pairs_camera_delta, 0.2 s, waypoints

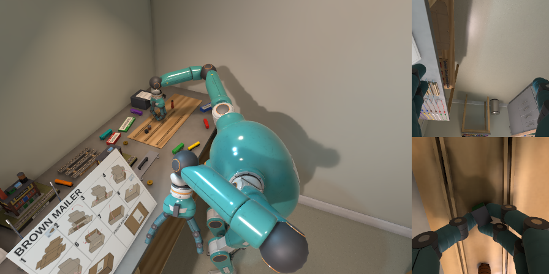R -290 -118 1454, -6 77 63, 92 29 -27, 3, tips 0 -12 144, 12 14 147, -12 4 144. L -88 299 671, -15 97 18, 98 17 -13, 126, tips 0 75 145, 12 -74 147, -12 -74 147. Base. Camera 866, 6 -78 -63

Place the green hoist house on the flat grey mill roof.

R: position x=+0 y=-3 z=-3 grip=-3 thumb thumb_x=+0 thumb_y=+7 thumb_z=-3 index index_x=+0 index_y=-10 index_z=-4 middle middle_x=+0 middle_y=-1 middle_z=+0 | base forward=+0 left=+0 turn_left=+0.0
